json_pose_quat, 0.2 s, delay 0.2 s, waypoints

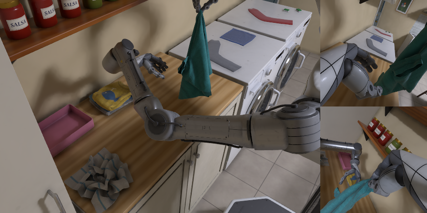R 576 -53 504, 24 15 -96, 71 65 28, 0, tips 19 50 131, 18 62 135, 6 57 135, -11 54 132. L 672 58 242, -69 -42 -58, -51 86 -1, 45, tips 14 -20 134, 25 -81 135, 6 -81 136, -11 -82 131. Base. Camera 65 828 915, 47 -58 -67, -78 -63 0
{"right": {"position": [0.576, -0.053, 0.504], "rotation": [0.081, 0.400, 0.905, 0.118], "gripper": 0.000, "thumb": [0.019, 0.050, 0.131], "index": [0.018, 0.062, 0.135], "middle": [0.006, 0.057, 0.135], "ring": [-0.011, 0.054, 0.132]}, "left": {"position": [0.672, 0.058, 0.242], "rotation": [0.439, 0.236, -0.858, 0.126], "gripper": 0.045, "thumb": [0.014, -0.020, 0.134], "index": [0.025, -0.081, 0.135], "middle": [0.006, -0.081, 0.136], "ring": [-0.011, -0.082, 0.131]}, "base": [0.000, 0.000, 0.000]}

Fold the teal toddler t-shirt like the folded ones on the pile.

{"right": {"position": [0.576, -0.052, 0.504], "rotation": [0.079, 0.402, 0.905, 0.118], "thumb": [0.022, 0.078, 0.115], "index": [0.021, 0.040, 0.125], "middle": [0.006, 0.048, 0.130]}, "left": {"position": [0.674, 0.049, 0.240], "rotation": [0.449, 0.217, -0.859, 0.114], "thumb": [0.013, -0.019, 0.134], "middle": [0.006, -0.081, 0.135]}}
